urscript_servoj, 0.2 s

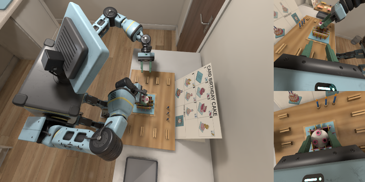R joints 141 8 -107 109 -106 76 104, 496 25 115, 55 0 -83, 1 -100 0, 57. L joints -48 109 66 106 -18 49 -86, 485 224 140, 10 -92 -38, -99 -11 -1, 44. Torso joints 397. Base. Camera 501 -273 898, -7 41 -91, 99 12 -3
servoj([2.4599, 0.1382, -1.8722, 1.9046, -1.8519, 1.3253, 1.8160]) # right
rq_move(123) # right
servoj([-0.8379, 1.8967, 1.1464, 1.8564, -0.3192, 0.8486, -1.5007]) # left
rq_move(153) # left
set_torso([0.397])
set_base([0.000, 0.000, 0.0000])

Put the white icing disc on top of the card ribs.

rq_move(92) # right
